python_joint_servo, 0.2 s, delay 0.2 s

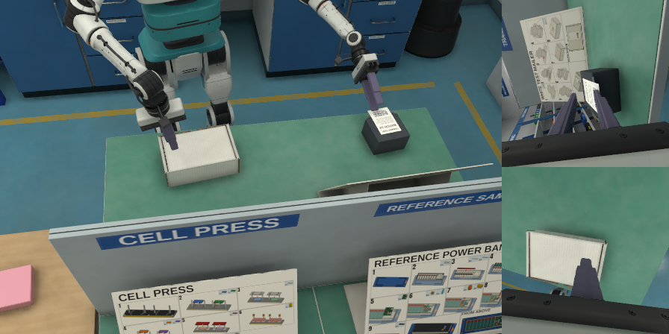R joints 105 21 -121 54 124 -74 30, 612 -187 161, 2 15 -99, -9 -98 -15, 0. L joints 5 54 -2 75 106 -21 -144, 617 530 105, 95 -11 -31, -31 1 -95, 36. Torso joints 399. Base. Camera 1522 -310 1272, -55 23 -81, 35 94 3
right.servo_j([1.827, 0.373, -2.108, 0.950, 2.157, -1.293, 0.529])
right.gripper.move(0.000)
left.servo_j([0.087, 0.943, -0.042, 1.316, 1.854, -0.364, -2.512])
left.gripper.move(0.036)
torso.move(0.399)
base.move(0.000, 0.000, 0.000)

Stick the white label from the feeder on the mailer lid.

right.servo_j([1.828, 0.370, -2.107, 0.945, 2.158, -1.297, 0.528])
left.servo_j([0.106, 0.969, -0.103, 1.295, 1.799, -0.329, -2.450])
left.gripper.move(0.000)
torso.move(0.398)
base.move(0.000, 0.000, 0.001)
